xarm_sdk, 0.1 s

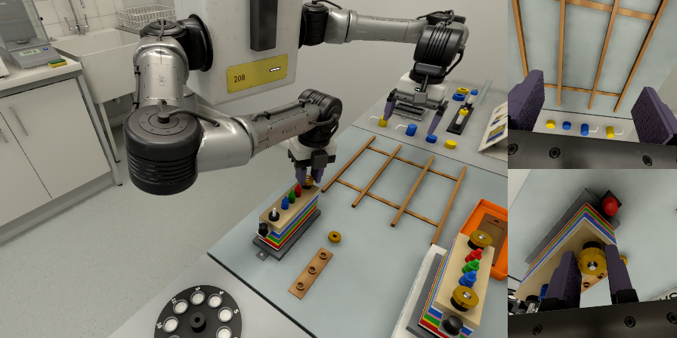R 372 -59 978, 0 0 -100, 36 93 0, 29. L 441 201 1078, 0 0 -100, -97 -25 0, 94. Base. Camera 733 -476 1418, -64 46 -62, 58 81 0
right.set_servo_cartesian([372.2, -58.5, 978.1, -179.9, 0.2, 159.0])
right.set_gripper_position(259)
left.set_servo_cartesian([441.4, 201.4, 1078.4, 179.8, 0.1, -75.3])
left.set_gripper_position(848)
base.move(0.0, 0.0, 0.0)

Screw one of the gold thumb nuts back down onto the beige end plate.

right.set_servo_cartesian([372.2, -58.7, 978.3, -179.9, 0.2, 158.5])
right.set_gripper_position(395)
base.move(-0.1, 0.0, 0.0)
